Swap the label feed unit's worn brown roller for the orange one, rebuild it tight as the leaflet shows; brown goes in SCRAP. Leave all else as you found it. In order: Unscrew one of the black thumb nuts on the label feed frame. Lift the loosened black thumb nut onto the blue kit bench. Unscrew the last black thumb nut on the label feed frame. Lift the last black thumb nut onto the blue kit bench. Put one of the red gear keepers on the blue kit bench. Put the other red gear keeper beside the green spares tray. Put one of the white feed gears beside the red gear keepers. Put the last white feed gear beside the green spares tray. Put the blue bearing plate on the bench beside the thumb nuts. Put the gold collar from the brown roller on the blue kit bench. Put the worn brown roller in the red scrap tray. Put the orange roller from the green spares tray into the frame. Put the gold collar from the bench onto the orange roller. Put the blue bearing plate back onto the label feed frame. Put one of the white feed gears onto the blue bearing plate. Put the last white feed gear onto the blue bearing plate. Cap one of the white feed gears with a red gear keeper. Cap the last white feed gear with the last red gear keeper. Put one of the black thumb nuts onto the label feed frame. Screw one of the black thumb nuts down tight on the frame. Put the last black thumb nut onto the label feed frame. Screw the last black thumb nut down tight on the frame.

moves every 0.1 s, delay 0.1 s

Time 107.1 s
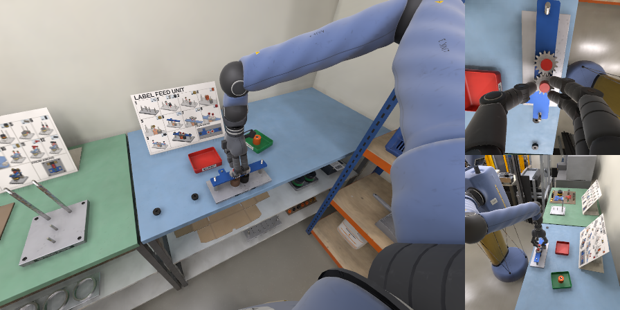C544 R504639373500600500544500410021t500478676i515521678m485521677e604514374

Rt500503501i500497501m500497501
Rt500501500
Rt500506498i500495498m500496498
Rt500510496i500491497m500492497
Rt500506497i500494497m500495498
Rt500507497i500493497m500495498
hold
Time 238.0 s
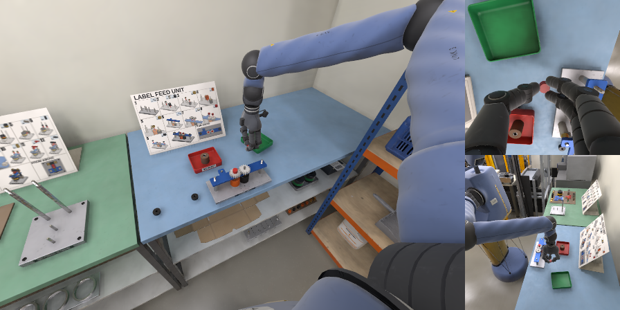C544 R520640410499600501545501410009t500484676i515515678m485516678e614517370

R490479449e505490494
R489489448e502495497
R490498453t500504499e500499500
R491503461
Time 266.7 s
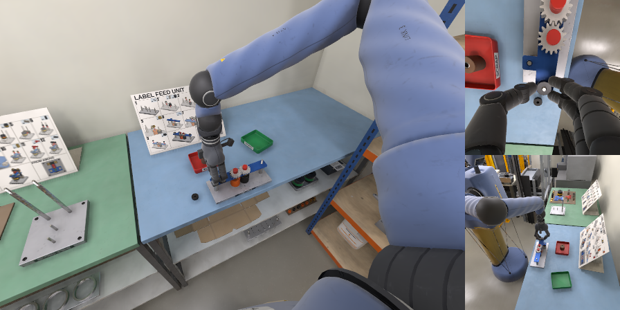C544 R485642364500600500539500408020t500478676i515520678m485521678e580508378

R500499499500549500500
R500499499500549500500
R500499499500549500500e506510502
R500499498500549500500
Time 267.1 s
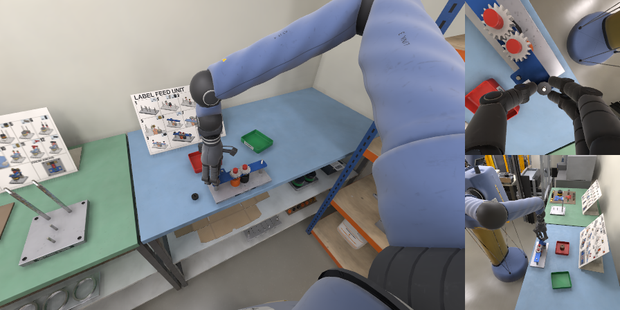C544 R485641364500600500469500405020t500478676i515520678m485521678e582511379

R500499498500549499500e504508502
R500499498500549499500
R499499498501549500500e503507501
R499499498501549500500
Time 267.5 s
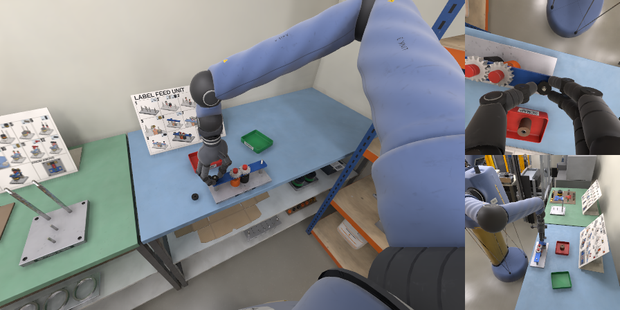C544 R485642364500600500414500448020t500478676i515520678m485521678e583515380

R499499498500549500500e504507501
R499499498500549500500
R499499498500549500500
R499499498500536500500e503506501
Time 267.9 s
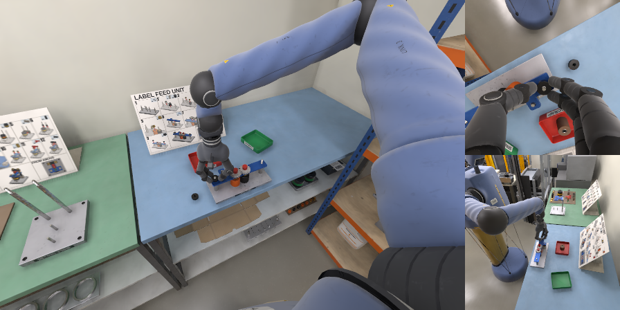C544 R485642363500600500401500517020t500478676i515520678m485521678e584517381

R499499499500517500500
hold
hold
R500499499500500500500
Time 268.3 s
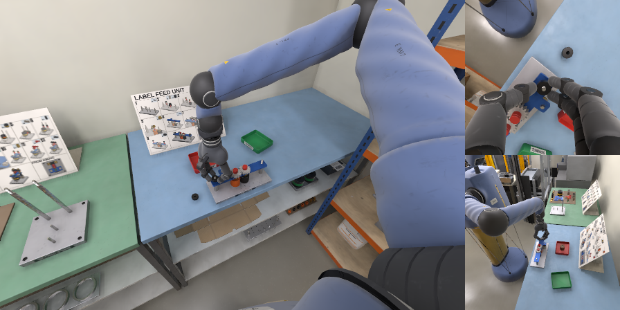C544 R485642363500600500412500548020t500478676i515520678m485520678e584518381

R499498499t500503499i500498499m500498499
R499498499500496500500t500499500i500501500m500501500
R500497499500480500500t500498500i500502500m500502500
R500497500500462500500t500497500i500503500m500503500e502495498
R500498500500453500500t500496500i500504500m500504500
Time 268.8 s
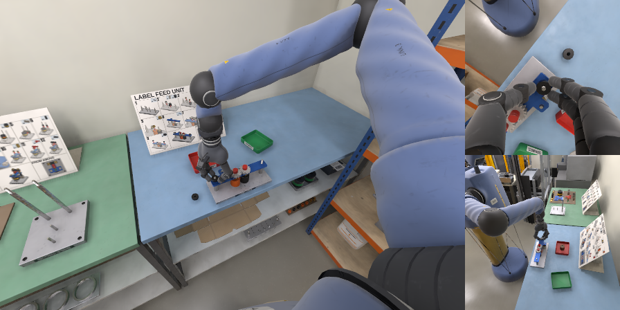C544 R485641363500600500408500538023t500476676i515521678m485522678e584518381

R499498500500451500500t500497500i500504500m500504500
R499498500500451500500e499493498
R499498500501451500500t500499500i500503500m500502500
R499499499501451500500t500499500m500502500
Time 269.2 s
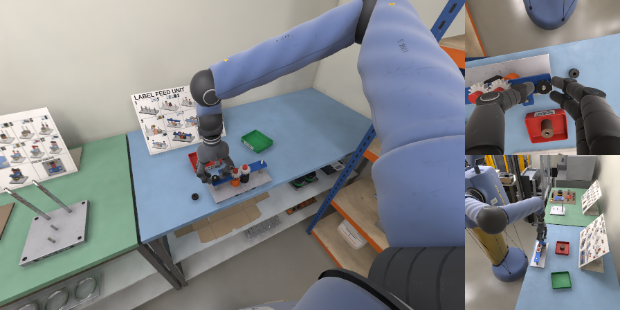C544 R485641364500600500405500470030t500473676i515525678m485526678e583515380

R499499499500451500500e499495499
R498499500500451500500t500499500
R498498500500451500500e498493498
R499499499500451500500
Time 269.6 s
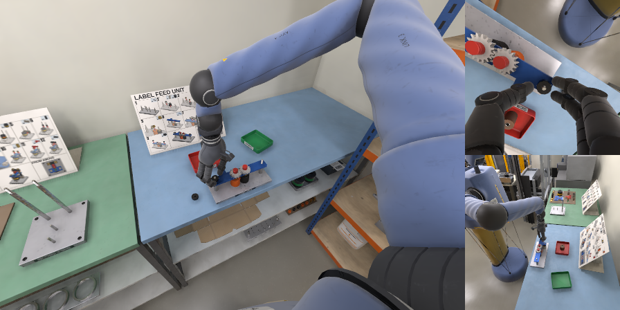C544 R485641364500600500448500415033t500472676i515527678m485527678e582512379

R498498499500451500500e499495499
R498498499500451500500
R498498499500451500500e498492498
R498499498500451501500
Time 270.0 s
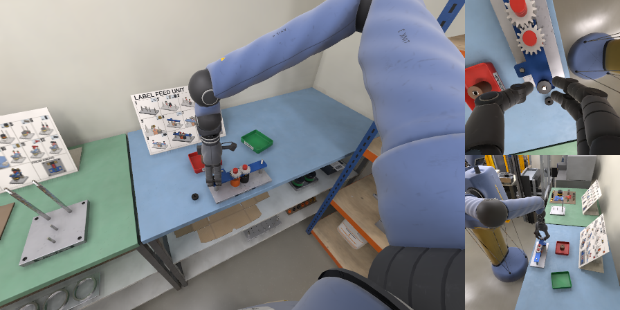C544 R485641364500600500516500401034t500471676i515527678m485528678e580509379

R498498497501451501500e498492497
R499498498501451500500
R499498498500451500500
R499499497500450500500e498494498
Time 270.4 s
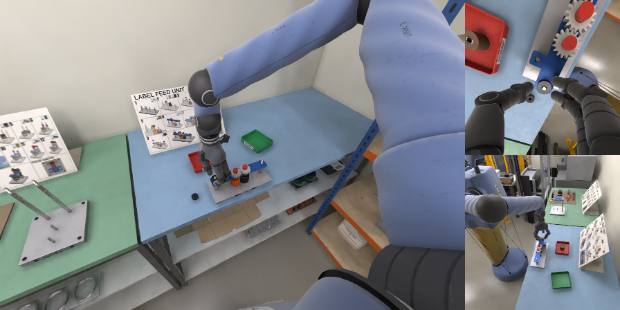C544 R484641364500600501577500436034t500471676i515527678m485528678e578505377

R499499498500450500500
R499498498500450500500e498493498
R500499497500451500500
R500498497500451501500e499493497
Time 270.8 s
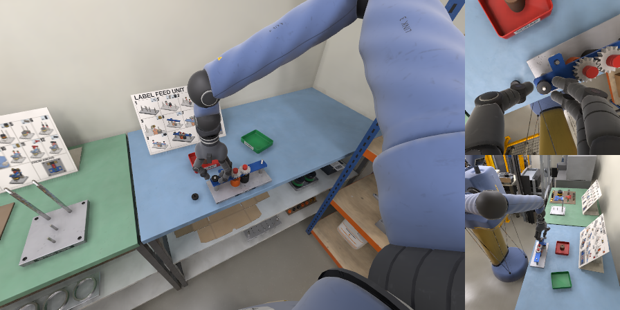C544 R484641363500600500600500504034t500471676i515527678m485528678e577502377

R500499497500451500500
R500498498500451500500
R500499498500452500500e499494497
R500498498500466500500
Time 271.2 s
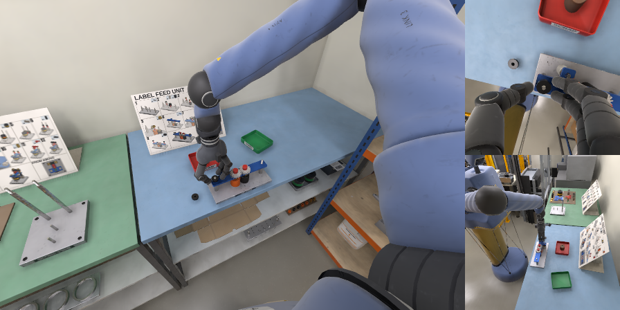C544 R484641363500600500573500568034t500471676i515527678m485528678e575499376

R500498498500485500500
hold
hold
R499500499500500500500t500501500i500498500m500499500
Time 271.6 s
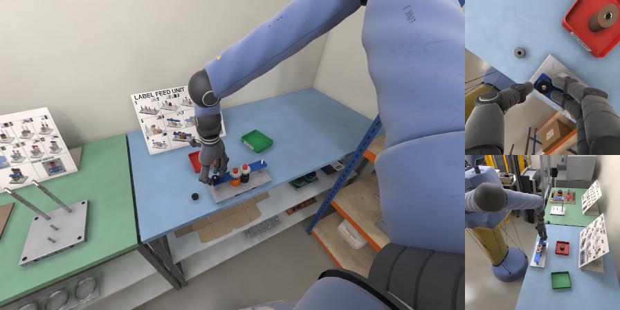C544 R484640363500600500549500587034t500471676i515527678m485528678e575496375

R499500499t500504500i500495500m500496500
R499500499
R500500498t500504500i500495500m500496500
R500500498t500504500i500495500m500496500
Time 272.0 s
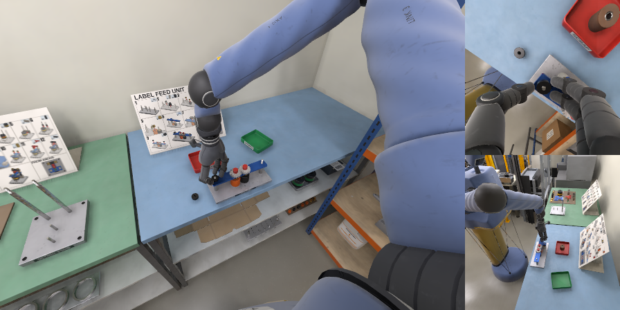C544 R484641363500600500549500587028t500474676i515524678m485525678e575496375

R499500499500503500500t500504500m500496500
R499500499500520500500t500504500i500501500m500496500
R499500499500538500500t500501500i500498499m500499500e504508503
R499499500500547500500t500504498i500496498m500497498
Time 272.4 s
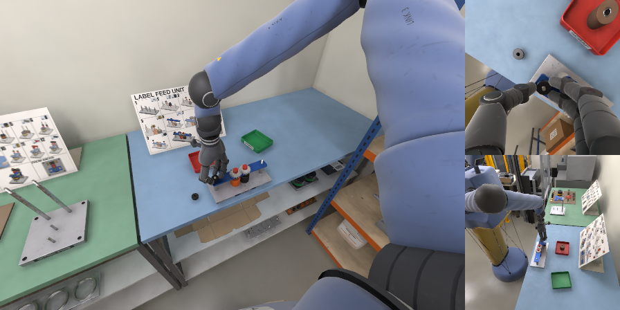C544 R484641363500600500558500581022t500478676i515521678m485522678e575498375

R498499500501549500500t500504498i500493498m500496498
R498499500500549499500t500506497e503509503
R499499500500549499500t500506498
R499498500500549500500
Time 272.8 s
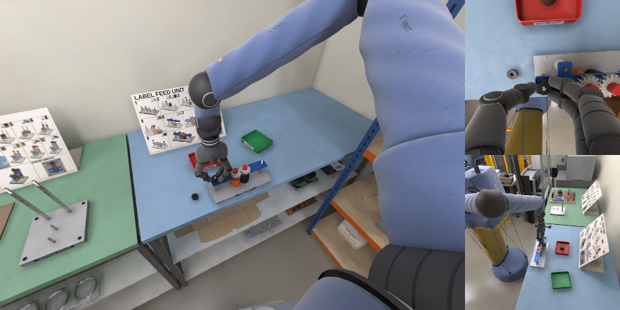C544 R484642363500600500597500525020t500478676i515520678m485521677e576501376

R499498500501549500500m500496499e507510503
R500499500500549500500
R500499500500549500500e504509502
R500499500500549500500
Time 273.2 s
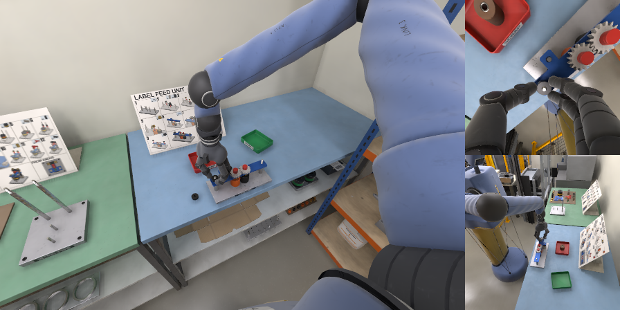C544 R484641364500600500590500456020t500478676i515520678m485521677e578505377

R500498499500549499500
R500499499500549499500e505510503
R500499499500549500500
R500499499500549500500e505507501
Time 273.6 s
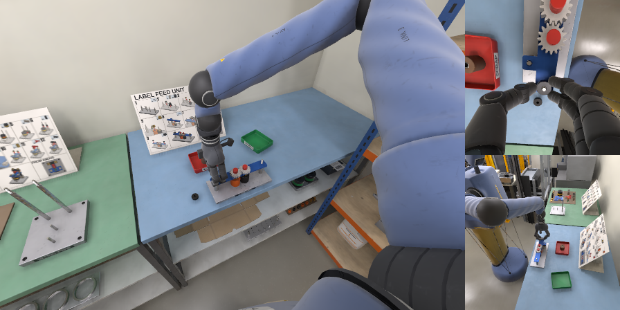C544 R485642364500600500539500408020t500478676i515520678m485521677e580508378

R501499499500549500500
R500498499500549499500
R500499498500549500500e506510502
R500499498500549500500
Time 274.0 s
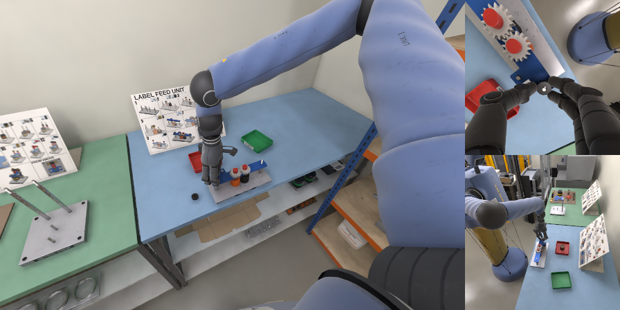C544 R485641364500600500469500405020t500478676i515520678m485521678e582511379

R500499498500549500500e505508501
R500499498500549499500
R499498498500549499500
R499499498500549500500e504507501
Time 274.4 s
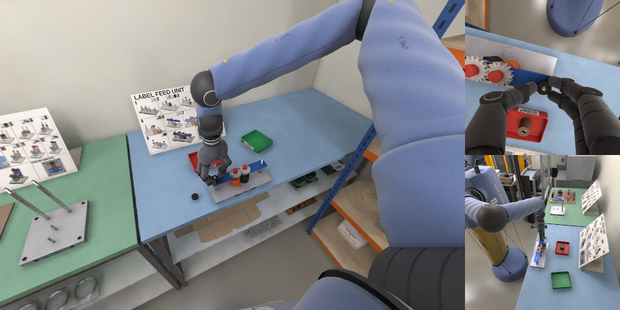C544 R485641364500600500414500448020t500478676i515520678m485521677e583514380

R500499498500549500500
R499498497500549500500
R499499498500549500500e504508501
R499499498500536500500
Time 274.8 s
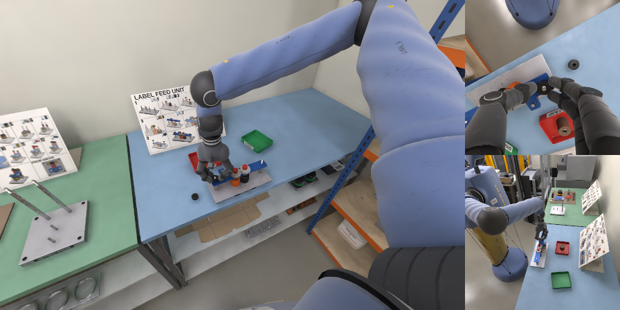C544 R485641363500600500401500517020t500478676i515520678m485521677e584517381

R499499498500517500500
hold
Rt500503499i500498499m500499500
hold
